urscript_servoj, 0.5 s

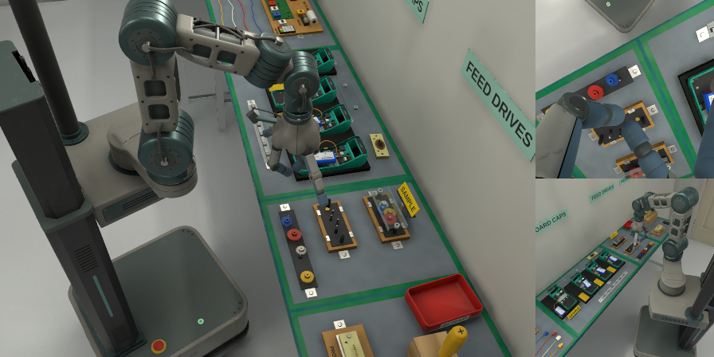R joints 85 -54 -7 125 0 62 -26, 307 -306 169, 0 0 -100, 100 -8 0, 3, tips 0 -13 153, 122 0 140, 0 9 151, -122 0 140. Torso joints 563. Base. Camera -207 -929 1021, 39 55 -74, 82 -57 1
servoj([1.4913, -0.9457, -0.1176, 2.1852, -0.0066, 1.0756, -0.4552])
rq_move(250)
set_thumb([0.000, -0.013, 0.153])
set_index([0.122, 0.000, 0.140])
set_middle([0.000, 0.009, 0.151])
set_ring([-0.122, 0.000, 0.140])
set_torso([0.563])
set_base([0.000, 0.000, 0.0000])

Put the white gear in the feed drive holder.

servoj([1.6044, -0.7989, 0.0908, 2.0739, 0.0016, 0.9740, -0.3462])
rq_move(215)
set_thumb([0.000, -0.022, 0.158])
set_index([0.124, 0.000, 0.138])
set_middle([0.000, 0.022, 0.158])
set_ring([-0.124, 0.000, 0.138])
set_base([0.000, 0.000, 0.0003])
